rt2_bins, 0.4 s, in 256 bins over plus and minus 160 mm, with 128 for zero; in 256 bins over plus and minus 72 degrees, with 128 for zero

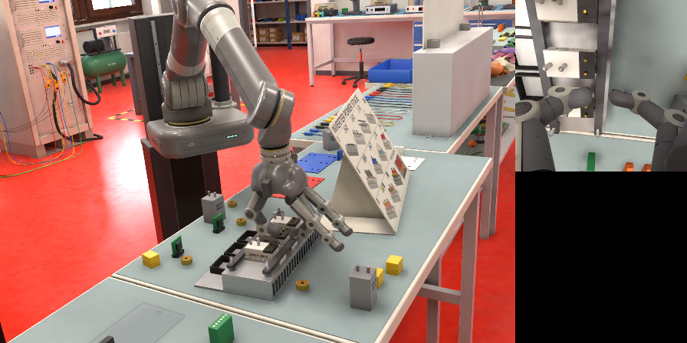R 693 -6 87, -3 5 -100, 76 65 1, 20, tips 0 -23 158, 30 124 157, 0 20 160, -30 124 158. Base. Camera 1642 -448 606, -87 36 -34, 41 91 -8

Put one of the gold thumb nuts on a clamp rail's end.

0 128 128 138 128 128 128 222 128 128 128 128 128 128 128 128 128 128 128 128 128 128 128
